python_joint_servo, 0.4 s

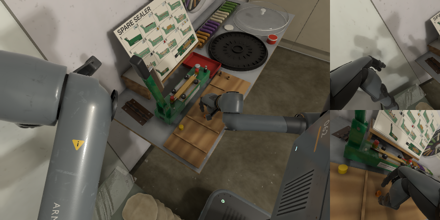R joints -21 26 -24 123 -18 -75 64, 409 -277 895, -1 0 -100, 83 -55 -1, 14, tips 16 25 123, 25 67 125, 6 44 75, -13 40 66. L joints 65 63 -35 118 64 -97 58, 583 167 1311, 0 0 -100, -100 0 0, 96, tips 17 13 122, 29 -106 123, 6 -107 125, -18 -107 121. Torso joints 783. Base. Camera 265 214 1660, 34 -44 -83, -85 -53 -7
right.servo_j([-0.368, 0.454, -0.423, 2.141, -0.320, -1.312, 1.124])
right.gripper.move(0.014)
right.move_thumb(0.016, 0.025, 0.123)
right.move_index(0.025, 0.067, 0.125)
right.move_middle(0.006, 0.044, 0.075)
right.move_ring(-0.013, 0.040, 0.066)
left.servo_j([1.135, 1.101, -0.610, 2.054, 1.124, -1.689, 1.021])
left.gripper.move(0.096)
left.move_thumb(0.017, 0.013, 0.122)
left.move_index(0.029, -0.106, 0.123)
left.move_middle(0.006, -0.107, 0.125)
left.move_ring(-0.018, -0.107, 0.121)
torso.move(0.783)
base.move(0.000, 0.000, 0.000)

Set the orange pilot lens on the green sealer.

right.servo_j([-0.375, 0.461, -0.429, 2.126, -0.330, -1.287, 1.142])
right.gripper.move(0.013)
